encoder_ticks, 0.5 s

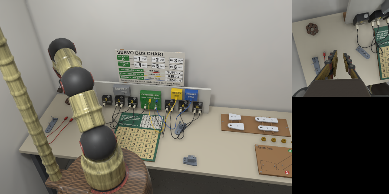R joints -42 42 33 59 -12 40 54, 608 464 181, 17 -2 -99, -7 -100 1, 21. Torso joints 359. Base. Camera -543 -373 1264, 74 24 -63, 27 -96 -5
1576,2523,2425,2717,1917,2506,2659,21,359,0,0,2048

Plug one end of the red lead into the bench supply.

1508,2700,2373,2577,1914,2525,2742,21,359,0,0,2048
